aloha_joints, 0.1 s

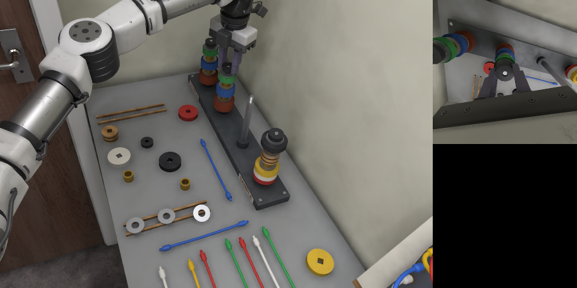R joints -26 100 93 42 -98 -95 166, 930 54 984, 1 0 -100, -4 -100 0, 31. Torso joints 629. Base. Camera 251 -369 1555, 57 36 -74, 61 -79 8
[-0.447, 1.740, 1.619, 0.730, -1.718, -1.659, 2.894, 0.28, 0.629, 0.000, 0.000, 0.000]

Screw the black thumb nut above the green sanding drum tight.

[-0.445, 1.740, 1.618, 0.727, -1.716, -1.661, 2.913, 0.19, 0.629, 0.000, 0.000, 0.000]
